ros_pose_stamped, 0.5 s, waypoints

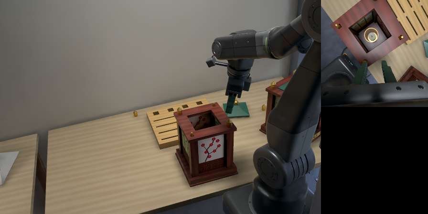R 326 19 269, 9 14 -98, 84 -55 0, 33. Camera -479 452 899, 80 -20 -56, -31 -95 -10
pose: {position: {x: 0.3255, y: 0.0185, z: 0.2686}, orientation: {x: -0.876, y: -0.475, z: -0.076, w: 0.041}}
gripper: {position: 0.0332}

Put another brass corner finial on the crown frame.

pose: {position: {x: 0.4596, y: -0.1054, z: 0.2111}, orientation: {x: -0.843, y: -0.535, z: -0.042, w: 0.026}}
gripper: {position: 0.0412}
